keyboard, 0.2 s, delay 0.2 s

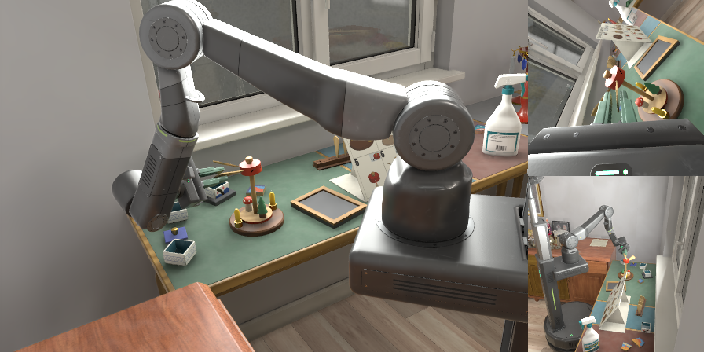R -149 472 1009, 72 21 66, 31 76 -57, 13. Base. Camera 645, -4 43 90, 100 9 0

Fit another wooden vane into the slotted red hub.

> a5 r7 s13 e1 z40
